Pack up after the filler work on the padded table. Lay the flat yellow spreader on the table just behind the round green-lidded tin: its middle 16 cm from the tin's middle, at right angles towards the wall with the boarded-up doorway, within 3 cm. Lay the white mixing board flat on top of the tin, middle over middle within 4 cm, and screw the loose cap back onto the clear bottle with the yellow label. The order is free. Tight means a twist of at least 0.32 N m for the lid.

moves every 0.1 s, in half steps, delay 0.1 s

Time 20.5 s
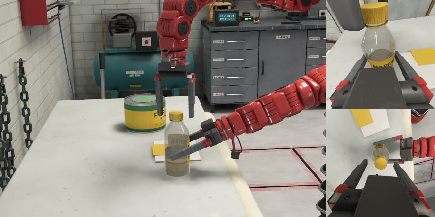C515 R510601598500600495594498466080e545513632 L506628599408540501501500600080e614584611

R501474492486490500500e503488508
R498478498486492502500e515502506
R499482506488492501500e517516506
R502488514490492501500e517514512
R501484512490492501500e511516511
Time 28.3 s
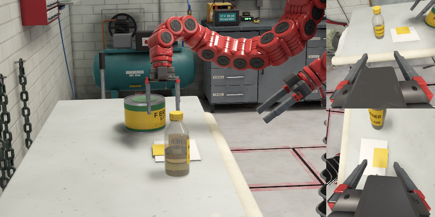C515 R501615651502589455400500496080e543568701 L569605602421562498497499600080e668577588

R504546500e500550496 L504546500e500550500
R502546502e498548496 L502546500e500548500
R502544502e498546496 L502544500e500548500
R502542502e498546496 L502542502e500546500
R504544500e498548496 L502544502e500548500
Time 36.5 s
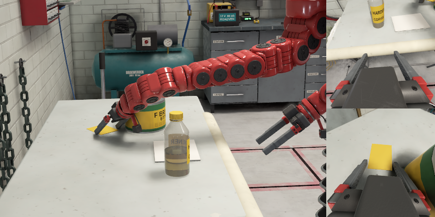C515 R449642700451564559577500564080e531586664 L570627602421562498497500600080e668602588

R504494500 L502498500494506501500
R504480496e499478492 L502498500464530500500e494520505
R507464487 L502498500429556498500e489528507
R522456461500496500500 L502498502405574499500e487528510
R535462440500494498500 L502496502403576499500e489516505
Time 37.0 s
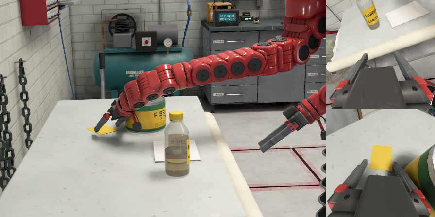C515 R449639699451564559577500564080e531583663 L569627601421562498519527594080e667604589

R532474446500494498500e531488454 L504496500431552498500
Re520518482 L504498500468526500500e494506501
R506494497500500500500e508542501
Re505548509 L500498502
Re503546512
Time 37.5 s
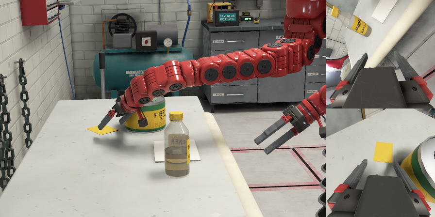C515 R453635691450565557575499566080e537581656 L569627601421561499544558568080e666606589

Re500544514
Re498538514
Re494534515
hold
R502500502e495520511
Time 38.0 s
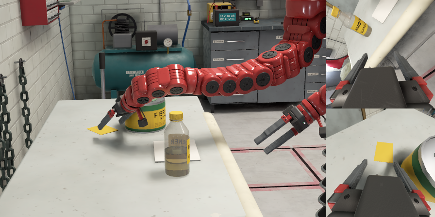C515 R453635690449565557575500567080e537591660 L569627602421561499544558569080e666606589

Re495518511
L504498500
R502496502
Re496504504 L504498500
hold
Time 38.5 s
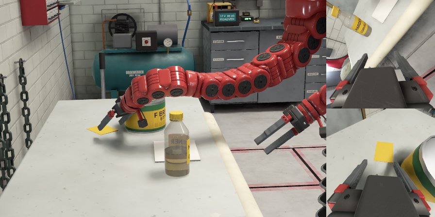C515 R453635690449565557575499567080e537594662 L570627601421561499544558569080e667606589

R502496502
Re497498506
L502498500
R504496500500498500500 L500498502498500500460
R518496478500486498500 L496498504491506509460
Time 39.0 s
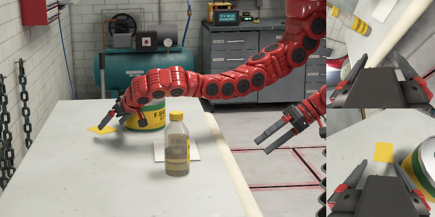C515 R453635690449565557575500567080e536595663 L570627601421561499544558569080e667607589

R537496454498474496500 L494500503484512518460e526528515
R553498434498464496500 L493502505477516527460e535540522
R560496429497460494500e576546475 L493502509473518529469e536554530
R560498429497458494500e575536473 L494502515471516529500e536548532
R558498429497458494500 L497508523469514528500e535556542
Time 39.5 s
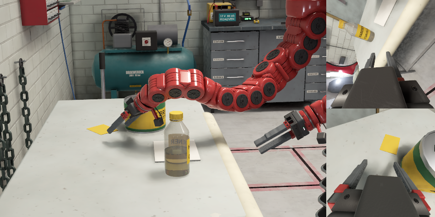C515 R464635677439568541555499584080e551606660 L567628603411546499539576552030e673615594

R558498427497458494500 L503514530465508528500e538554550
R560498427499458494500 L512522539465506526500e543556558
R560500427499458494500 L518524548463506526500
R560498427499458494500 L522530556465506526500
R560498425497456494500 L521536562465508526500
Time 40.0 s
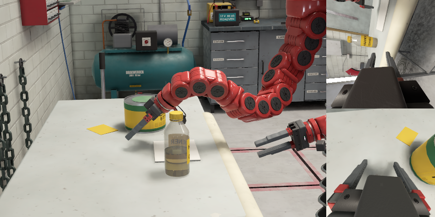C515 R475635663432571520527499596080e563610655 L569632611404528494525592529030e681625604

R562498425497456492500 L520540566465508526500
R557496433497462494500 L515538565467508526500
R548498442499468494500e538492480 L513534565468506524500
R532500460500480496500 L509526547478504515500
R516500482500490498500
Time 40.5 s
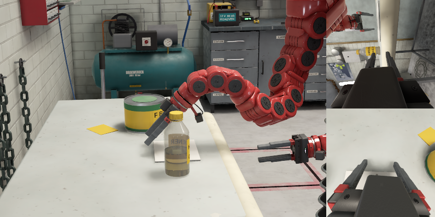C515 R488635647433574498496500600080e576610651 L572641626400506495506600502030e690645627

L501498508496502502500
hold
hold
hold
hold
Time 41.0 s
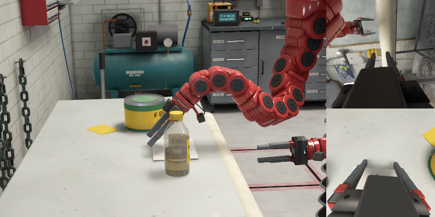C515 R489635646433574497495500600080e576610650 L572641627400505496505600500030e690645627

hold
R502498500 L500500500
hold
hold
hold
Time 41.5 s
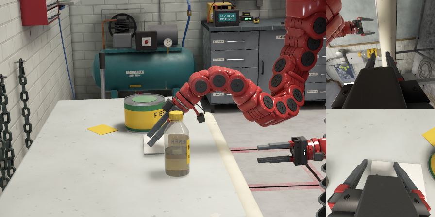C515 R489635646433574497495500600080e577610650 L572641627400505496505600500030e690645627

R487500528500500496500
R470502554501500492500
R456504575501500488500
R455506578501500488500
R467514560499500492500
R480522536500500496500
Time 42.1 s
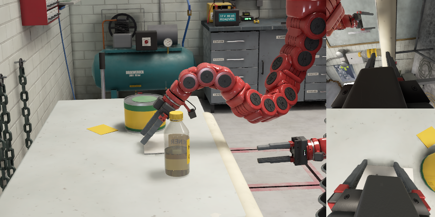C515 R482637657438578498495500600080e567608658 L572641627400505496505600500030e690645627

R496528515
R504526504
R516516502500500500500
R530506503500500498500
R551500504499500494500
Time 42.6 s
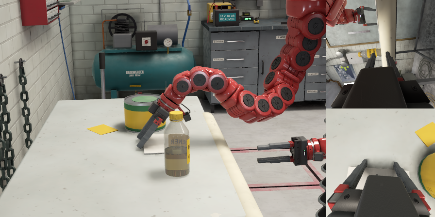C515 R480642661439580497495500600080e565611662 L572641627400505496505600500030e690645627

R567498504501500492500
R577498503501500490500e547494472
R581498503501500490500e554482462
R581498505501500488500e556470457
R581500507501500488500e556468459
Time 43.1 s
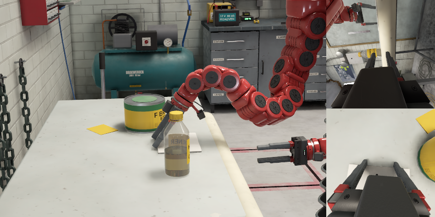C515 R494642662443582497495500600080e574611658 L572641627400505496505600500030e690645627

R581500507501500488500e556464461
R583502507503500488500e556460461
R583500507503500488500e558456463
R581500507503502488500e553464470
R575500506501502488500e546470477
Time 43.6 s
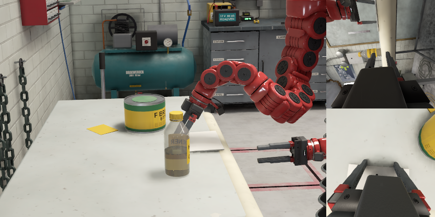C515 R512642663450587497495500600080e588602649 L572641627400505496505600500030e690645627

R563500505501502490500e536480484
R541500503501500494500
hold
hold
hold
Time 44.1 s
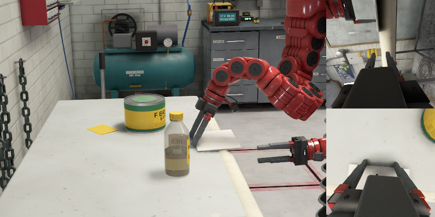C515 R524643664455589497495500600080e596598646 L572641627400505496505600500030e690645627

hold
hold
R502496502
R488488501
R462474500
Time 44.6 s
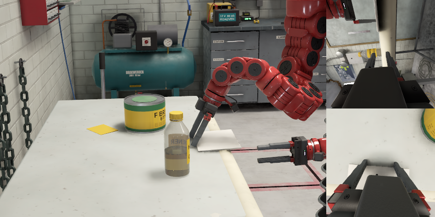C515 R524643664456590498495500600080e595598646 L572641627400505496505600500030e690645627

R434452503500500504500
R416432508499498510500
R411414514498496516500
R409404518498496520500
R410400522499496522500e438454523 Le500500496
